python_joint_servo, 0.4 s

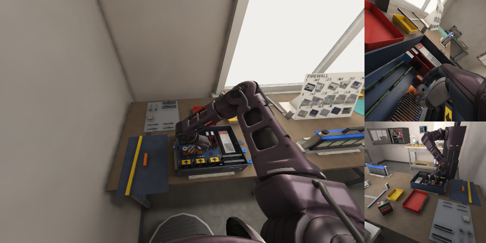R joints 91 21 -136 95 80 -81 173, 446 -186 60, 0 0 -100, -9 -100 0, 28, tips 13 19 104, 20 59 105, 5 60 105, -8 35 54, -18 33 50. Torso joints 750. Base. Head -12 48. Camera 128 -19 649, 65 -14 -74, -21 -98 0
arm.servo_j([1.591, 0.369, -2.374, 1.653, 1.403, -1.417, 3.012])
arm.gripper.move(0.028)
arm.move_thumb(0.013, 0.019, 0.104)
arm.move_index(0.020, 0.059, 0.105)
arm.move_middle(0.005, 0.060, 0.105)
arm.move_ring(-0.008, 0.035, 0.054)
arm.move_little(-0.018, 0.033, 0.050)
torso.move(0.750)
base.move(0.000, 0.000, 0.000)
head.move(-0.211, 0.837)

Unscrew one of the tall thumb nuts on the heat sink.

arm.servo_j([1.590, 0.367, -2.376, 1.653, 1.398, -1.415, 3.006])
arm.gripper.move(0.018)
arm.move_thumb(0.013, 0.020, 0.104)
arm.move_index(0.020, 0.052, 0.105)
arm.move_middle(0.005, 0.051, 0.105)
arm.move_ring(-0.008, 0.034, 0.056)
